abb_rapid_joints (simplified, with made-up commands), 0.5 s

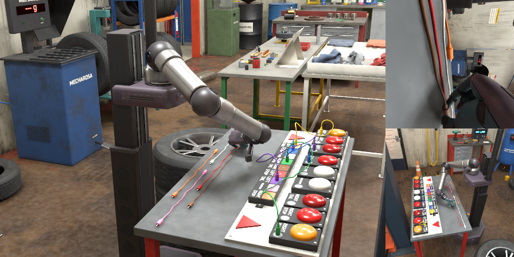R joints 38 108 56 90 144 -64 7, 319 205 11, -10 77 -63, -99 -1 14, 6, tips 12 32 124, 15 63 125, 6 43 75, -10 40 66, -21 39 59. Torso joints 877. Base. Camera 876 -1640 764, -37 87 -33, 92 38 -2
MoveAbsJ [38.3,107.7,55.6,90.2,144.4,-64.4,7.2], v10, fine, tool0;
g_MoveTo 6.3;
Set_thumb [11.6,31.9,123.8];
Set_index [15.4,63.2,125.3];
Set_middle [6.4,43.3,74.6];
Set_ring [-9.6,40.0,65.9];
Set_little [-21.4,39.2,59.4];
Set_torso [877.3];
Set_base [0.0,0.0,0.0];

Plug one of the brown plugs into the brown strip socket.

MoveAbsJ [37.9,108.2,55.2,89.2,144.1,-64.4,7.1], v20, fine, tool0;
g_MoveTo 0.0;
Set_thumb [14.9,39.7,124.1];
Set_index [16.4,53.9,125.8];
Set_middle [6.3,43.2,74.6];
Set_ring [-9.7,40.1,66.4];
Set_little [-21.4,39.3,59.9];
Set_base [-0.1,0.1,0.0];
